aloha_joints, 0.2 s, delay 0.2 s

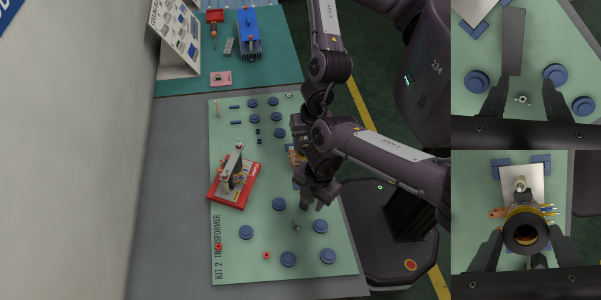R joints 114 12 -110 111 -68 17 97, 384 3 896, 0 0 -100, -100 -1 0, 57. L joints 122 40 -130 122 -62 11 -151, 404 175 867, 0 -1 -100, -68 74 0, 40. Torso joints 659. Base. Camera 587 587 1659, 4 -61 -79, -100 4 -9
[2.129, 0.697, -2.264, 2.125, -1.086, 0.196, -2.639, 0.36, 1.992, 0.209, -1.921, 1.930, -1.187, 0.297, 1.697, 0.52, 0.659, 0.000, 0.000, 0.000]

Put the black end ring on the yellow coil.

[2.128, 0.695, -2.262, 2.125, -1.086, 0.196, -2.636, 0.36, 1.981, 0.206, -1.930, 1.924, -1.181, 0.284, 1.694, 0.44, 0.659, 0.000, 0.000, 0.000]
